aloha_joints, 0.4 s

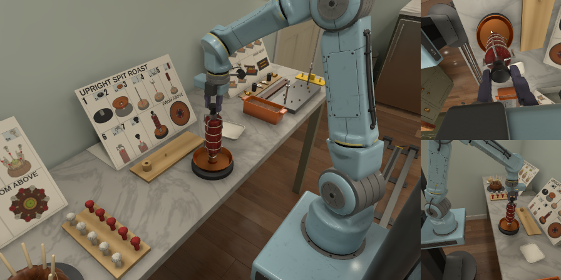R joints 22 15 21 110 -24 66 -107, 486 -37 248, 0 1 -100, 100 0 0, 31. Torso joints 535. Base. Camera 5 611 722, 49 -63 -60, -78 -62 1
[0.387, 0.265, 0.358, 1.914, -0.414, 1.150, -1.867, 0.42, 0.535, 0.000, 0.000, 0.000]

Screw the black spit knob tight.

[0.243, 0.265, 0.218, 1.902, -0.381, 1.154, -1.059, 0.34, 0.535, 0.000, 0.000, 0.000]
